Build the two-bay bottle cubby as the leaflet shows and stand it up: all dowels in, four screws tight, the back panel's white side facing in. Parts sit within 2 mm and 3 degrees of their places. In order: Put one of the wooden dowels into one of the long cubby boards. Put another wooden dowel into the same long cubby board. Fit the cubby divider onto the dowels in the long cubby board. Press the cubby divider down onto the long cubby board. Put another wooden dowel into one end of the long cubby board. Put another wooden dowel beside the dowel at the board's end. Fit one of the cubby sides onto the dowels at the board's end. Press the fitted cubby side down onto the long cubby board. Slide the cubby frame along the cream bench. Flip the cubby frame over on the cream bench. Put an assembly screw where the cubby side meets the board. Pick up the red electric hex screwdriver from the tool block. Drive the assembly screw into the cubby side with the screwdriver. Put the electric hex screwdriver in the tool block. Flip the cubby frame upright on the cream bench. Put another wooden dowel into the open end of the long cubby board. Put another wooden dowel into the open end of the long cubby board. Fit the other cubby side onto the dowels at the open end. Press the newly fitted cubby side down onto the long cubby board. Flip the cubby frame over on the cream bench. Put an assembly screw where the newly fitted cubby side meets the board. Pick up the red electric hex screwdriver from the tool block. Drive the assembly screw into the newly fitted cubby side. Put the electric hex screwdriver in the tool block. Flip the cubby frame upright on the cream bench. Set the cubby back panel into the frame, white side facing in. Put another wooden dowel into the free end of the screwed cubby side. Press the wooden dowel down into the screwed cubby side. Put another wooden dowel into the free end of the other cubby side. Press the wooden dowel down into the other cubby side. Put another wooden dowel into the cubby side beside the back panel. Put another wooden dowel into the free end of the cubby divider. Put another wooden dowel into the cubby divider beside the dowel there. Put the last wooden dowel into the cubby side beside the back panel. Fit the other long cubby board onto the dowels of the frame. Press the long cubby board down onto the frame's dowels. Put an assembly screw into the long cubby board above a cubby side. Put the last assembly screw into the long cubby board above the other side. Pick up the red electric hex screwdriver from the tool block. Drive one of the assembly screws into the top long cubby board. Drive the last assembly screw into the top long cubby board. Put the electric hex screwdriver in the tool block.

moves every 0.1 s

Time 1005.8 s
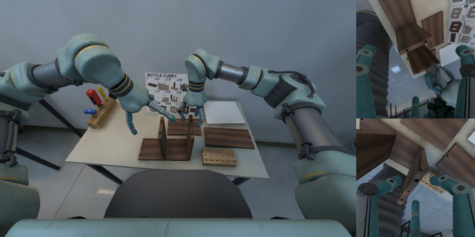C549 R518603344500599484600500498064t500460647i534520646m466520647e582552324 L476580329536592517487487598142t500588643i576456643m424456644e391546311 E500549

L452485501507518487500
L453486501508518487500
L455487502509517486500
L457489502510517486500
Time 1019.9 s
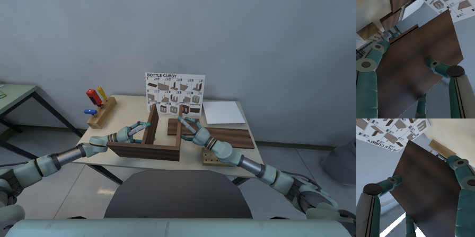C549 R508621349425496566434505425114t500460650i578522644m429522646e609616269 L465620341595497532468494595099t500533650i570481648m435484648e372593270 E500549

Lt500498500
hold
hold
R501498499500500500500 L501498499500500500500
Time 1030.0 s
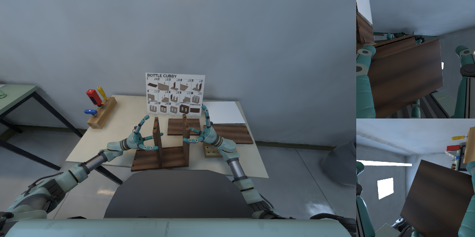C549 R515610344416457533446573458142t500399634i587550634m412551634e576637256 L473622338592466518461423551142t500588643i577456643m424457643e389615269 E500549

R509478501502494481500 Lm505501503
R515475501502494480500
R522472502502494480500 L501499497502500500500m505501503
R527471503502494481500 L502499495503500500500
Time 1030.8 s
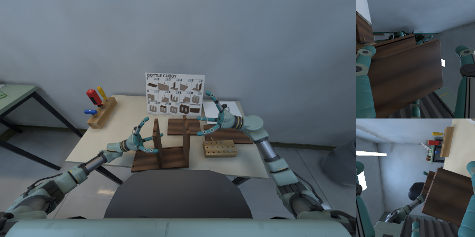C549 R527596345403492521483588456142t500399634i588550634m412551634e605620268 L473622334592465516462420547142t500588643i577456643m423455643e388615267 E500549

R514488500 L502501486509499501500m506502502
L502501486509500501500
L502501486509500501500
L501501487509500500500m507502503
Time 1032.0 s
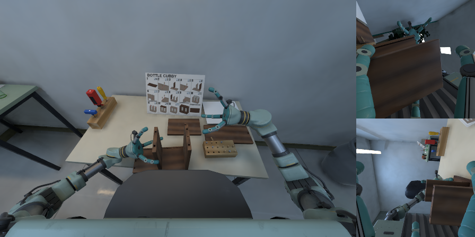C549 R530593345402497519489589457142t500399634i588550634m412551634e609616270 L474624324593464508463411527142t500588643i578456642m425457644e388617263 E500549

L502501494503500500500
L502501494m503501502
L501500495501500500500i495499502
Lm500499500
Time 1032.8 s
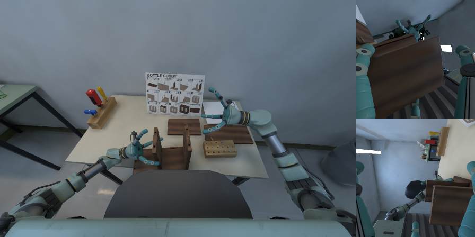C549 R530593345402497519489589457142t500399634i588550634m412551634e609616270 L474625323593464507463410524142t500588643i578456642m425457644e388617262 E500549

Li493498503m498499499
Li493499503m499499499
Li493499502
Li493500502
R499499498
hold
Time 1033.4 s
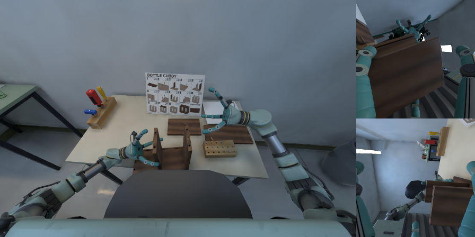C549 R530593345402497519489589457142t500399634i588550634m412551634e609616270 L474625323593464507463410524142t500588643i575456644m424456643e388617261 E500549

Li496499501
R500498499
hold
Li497499501
L496499498
L487499498
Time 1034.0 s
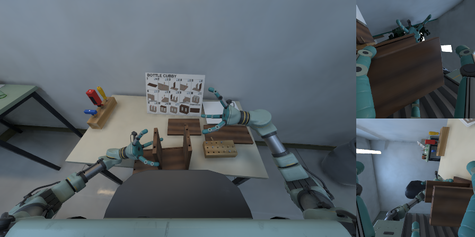C549 R530593345402497519489589457142t500399634i588550634m412551634e609616270 L474625323593464507463410524142t500588643i575456643m424456643e388617261 E500549

L478499497500500500500i497499501
L473498497502499501500i498500501
L477499496505498502500
L486500495508497503500i501501500
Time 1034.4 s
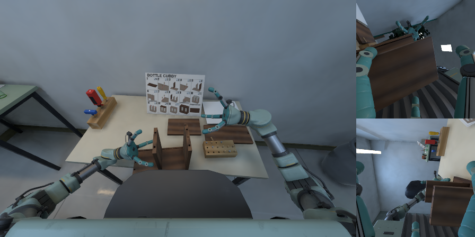C549 R530593345402497519489589457142t500399634i588550634m412551634e609616270 L467625322593465507464409522142t500588643i573455644m424456643e385615260 E500549

R500499499 L496502493511497505500i503501499
L503503492513496506500e496497497
L506505491514496506500
L508506492513496506500
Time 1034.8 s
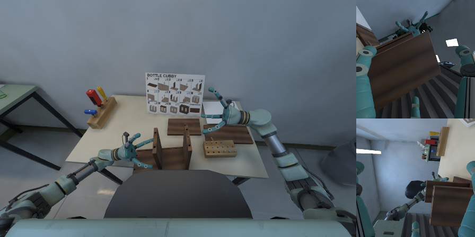C549 R530593345402497519489589457142t500399634i588550634m412551634e609616270 L466626320595469507468406509142t500588643i576456643m424456643e383614259 E500549

L507505494511497504500
hold
hold
hold
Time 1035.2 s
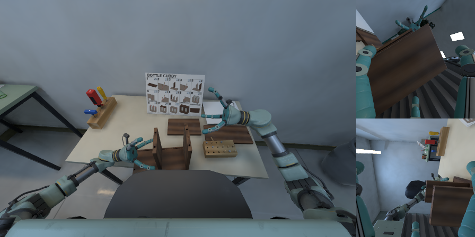C549 R530593345402497519489589457142t500399634i588550634m412551634e609616270 L468628319596472507472404499142t500588643i576456643m424456643e384615258 E500549

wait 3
L500499498
L499499498
hold
hold
L500499499
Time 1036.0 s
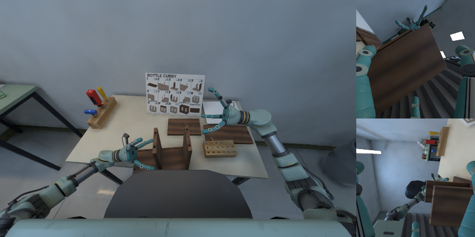C549 R530593345402497519489589457142t500399634i588550634m412551634e609616270 L468628319596472507472404499142t500588643i576456643m424456643e383614257 E500549

hold
hold
L500498500501500501500
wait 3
L499498500
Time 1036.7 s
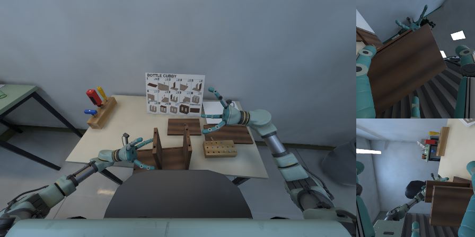C549 R530593345402497519489589457142t500399634i588550634m412551634e609616270 L468628319596472506472404498142t500588643i576456643m424456643e383614258 E500549

hold
hold
hold
L500498499
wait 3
L500499498
L501500498
hold
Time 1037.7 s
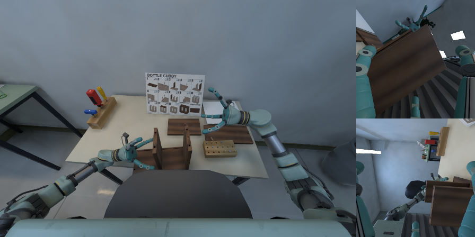C549 R530593345402497519489589457142t500399634i588550634m412551634e609616270 L467627319596472506472404498142t500588643i576456643m424456643e383614258 E500549

hold
hold
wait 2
L500498499501499501500
hold
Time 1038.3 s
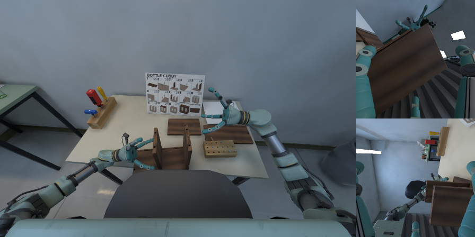C549 R530593345402497519489589457142t500399634i588550634m412551634e609616270 L468628319596473507473404498142t500588643i576456643m424456643e383614258 E500549

hold
L500499499500500500500
hold
L500499499
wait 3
L500498499500501499500
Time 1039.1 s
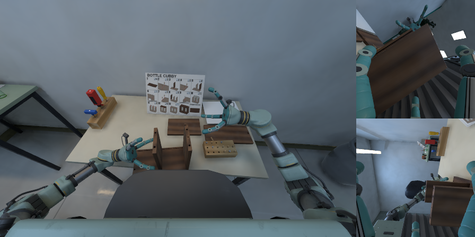C549 R530593345402497519489589457142t500399634i588550634m412551634e609616270 L468628319596473507473404498142t500588643i576456643m424456643e383614257 E500549

hold
hold
hold
hold
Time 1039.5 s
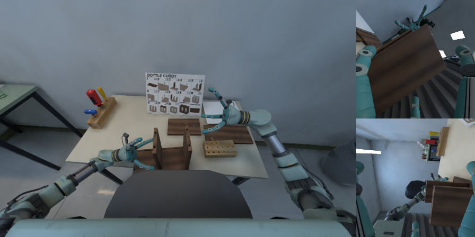C549 R530593345402497519489589457142t500399634i588550634m412551634e609616270 L468627319596472506472404498142t500588643i576456643m424456643e383614258 E500549

L492489498499500506500t500490503i494503503m508505503
L484480498499500512500t500487503i491505503m511507503
L479471498499500518500i491505503m509506503
L480467498498500521500i491505501m509506501
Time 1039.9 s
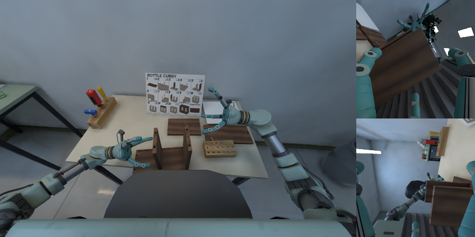C549 R530593345402497519489589457142t500399634i588550634m412551634e609616270 L463622319599484506484401499137t500576646i567461646m434462646e377607257 E500549

L484466499498500523500t500499500i488507500m511507500
L489466499498500524500t500499500i489506500m511506500
L494467500498500524500t500492500i489506500m510506500
L498467500498500525500t500490500i489507500m511506500
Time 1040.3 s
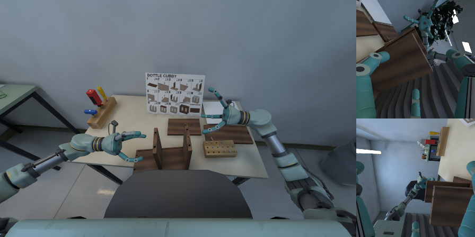C549 R530593345402497519489589457142t500399634i588550634m412551634e609616270 L460613319599510506510401501114t500570647i554469646m447469647e366590258 E500549

L501468500499500525500t500490500i489507500m511506500
L503468500499500525500t500492500i489506500m511506500
L505470500498500525500t500492500i489506500m511506500
L507471500498499526500t500491500i490506500m509505500
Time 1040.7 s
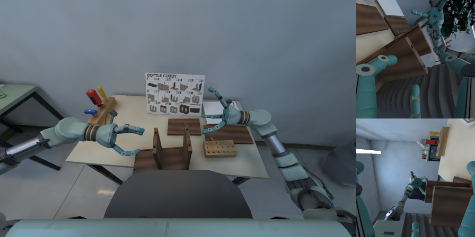C549 R530593345402497519489589457142t500399634i588550634m412551634e609616270 L461604319593537505537407502086t500559647i541476646m460477647e361575262 E500549

L509473501498499526500t500490500i496503500m504503500
L510474501498499526500t500490500i496502500m503502500
L512476502498499526500t500490500m502501500
L513478502498499526500t500497500i499500500
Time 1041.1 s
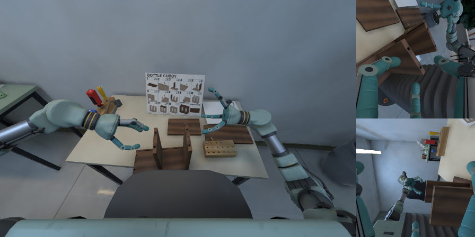C549 R530593345402497519489589457142t500399634i588550634m412551634e609616270 L464597319579561504561421504071t500547647i536479646m464479647e362568271 E500549

L514480503498499526500t500498499i494503499m506503499
L514482502498499526500t500497500i500501500m501500500
L514484502498499526500t500495500
L515487502498500526500t500495500
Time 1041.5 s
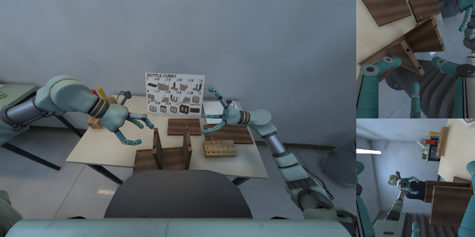C549 R530593345402497519489589457142t500399634i588550634m412551634e609616270 L467593320559581503580441506067t500543647i535480646m465480646e370564287 E500549

L516490501498500526500t500498500i497502500m503502500
L516493501498500526500t500498500i500499500m499500500
L515497501499500526500t500499500
L514502501499500525500
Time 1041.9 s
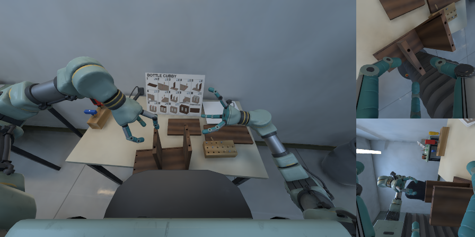C549 R530593345402497519489589457142t500399634i588550634m412551634e609616270 L471592321535594501594465507065t500541646i535480646m465480646e383555304 E500549

L513507500499500525500
L512513500499500524500
L510520500499500523500
L508524500499500520500
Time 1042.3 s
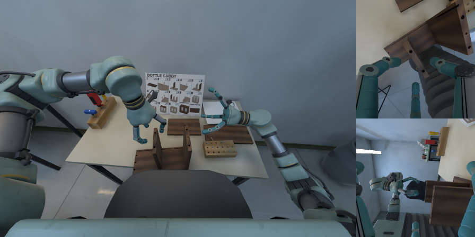C549 R530593345402497519489589457142t500399634i588550634m412551634e609616270 L474597321509600500599491507066t500541646i535479646m465480646e397547316 E500549

L504520499499500514500
hold
hold
hold
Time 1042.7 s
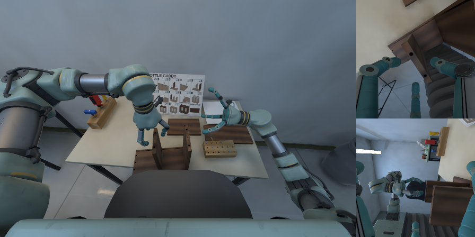C549 R530593345402497519489589457142t500399634i588550634m412551634e609616270 L475601321500600500600500507066t500541646i535479646m465480646e405546320 E500549

hold
L500499499
L500501499
L500510499
L500521499
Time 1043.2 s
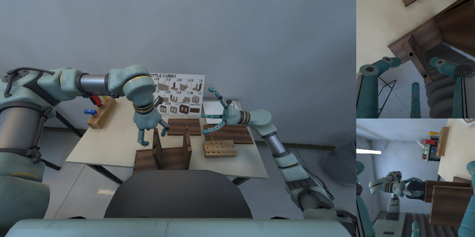C549 R530593345402497519489589457142t500399634i588550634m412551634e609616270 L475602321500600500600500507066t500541646i535479646m465480646e405546320 E500549

L500531499
L499536499
L499536499501500500500
L499533498
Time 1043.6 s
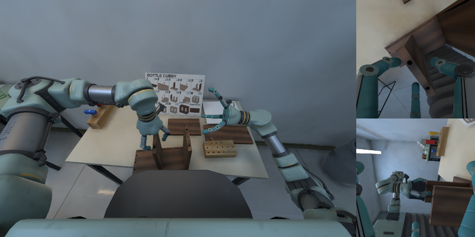C549 R530593345402497519489589457142t500399634i588550634m412551634e609616270 L475612321500600499600500507066t500541646i535479646m465480646e405553320 E500549

L500523498
hold
L500504499
Lt500496500i497502500m503502500
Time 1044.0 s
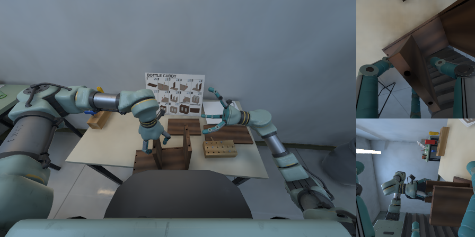C549 R530593345402497519489589457142t500399634i588550634m412551634e609616270 L475618321500600500600500507066t500541646i535479646m465480646e405557320 E500549

Lt500495500i496503500m504502500
Lt500495500m504502500
Lt500495500i496503500m504502500
Lt500498500i498501500
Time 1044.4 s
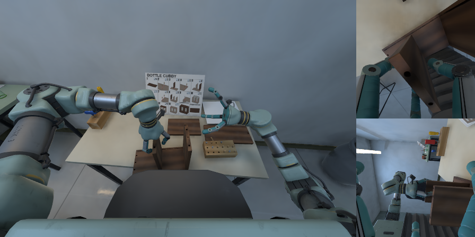C549 R530593345402497519489589457142t500399634i588550634m412551634e609616270 L475618321500600500600500507056t500535646i531482646m468482647e405557320 E500549

Lt500490497i488507496m512507496
Lt500496499i496502499m504503499
Lt500488497i486508495m514508495
Lt500500502i501499502m499500502
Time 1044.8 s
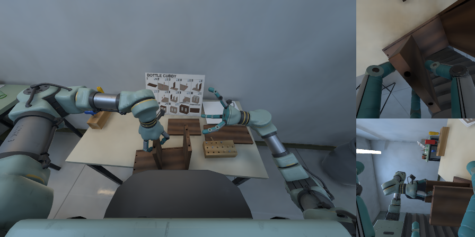C549 R530593345402497519489589457142t500399634i588550634m412551634e609616270 L475618321500600500600500507038t500528645i523487644m477487644e405557320 E500549

Lt500499502i500500502m500500502
Lt500502501i502499502m498499502
Lt500491497i490506496m511506496
Lt500496500i497502501m503502501
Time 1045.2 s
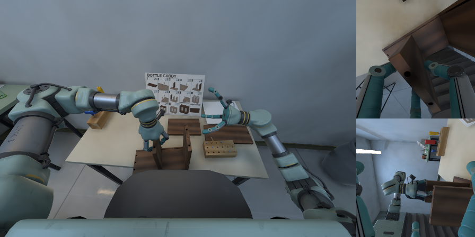C549 R530593345402497519489589457142t500399634i588550634m412551634e609616270 L475618321500600500600500507033t500525645i521488645m479488645e405557320 E500549

Lm502501501
Lt500500502i505497502m500500502
Lt500497501m502501501
Lt500497499i495503498m504502498
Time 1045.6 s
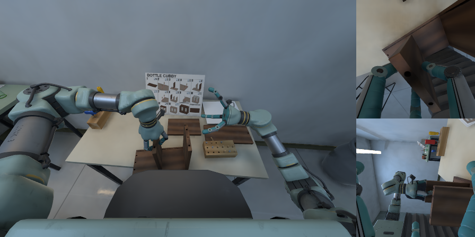C549 R530593345402497519489589457142t500399634i588550634m412551634e609616270 L475618321500600500600500507029t500522647i521488646m482489646e405557320 E500549

Lt500490496i484509494m513508494
Lt500483491i474515487m522513486
Lt500479489i474515484m524515483
Lt500479488i484514488m517514487
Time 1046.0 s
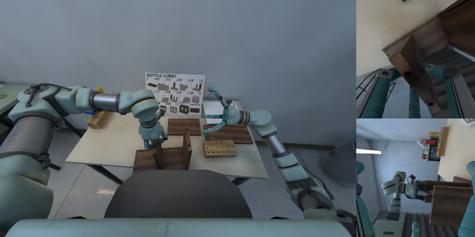C549 R530593345402497519489589457142t500399634i588550634m412551634e609616270 L475618321500600500600500507010t500519645i506492642m494492641e405557320 E500549

Lt500477488i488514491m513515490
Lt500477487i489515491m512515490
Lm512516490
Li489516490
Li490517489m511517489
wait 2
Lt500478488i491517490m510518490
L499498500
L497498501i492517491m509518490
L493499502500501500500
L489499504t500476487i493517491m508518490
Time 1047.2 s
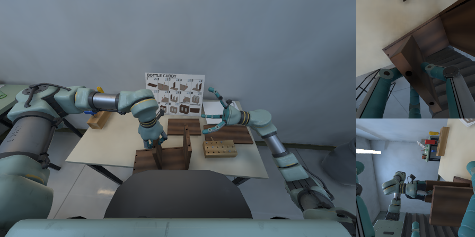C549 R530593345402497519489589457142t500399634i588550634m412551634e609616270 L474618321500600500600500507009t500520646i506494642m494494642e404557320 E500549

L485499506500501500500
L480499508500501500500t500475486i494517492m507517491
L476498509
L473498510500502500500i495517492m506517491
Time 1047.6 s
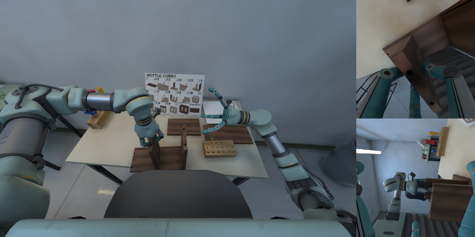C549 R530593345402497519489589457142t500399634i588550634m412551634e609616270 L469618324500600500600500505009t500520646i507494642m494494642e399556317 E500549

L471498511500502500500
L470498512500503501500i496517493m505518492
L468498513
L467498513500503500500
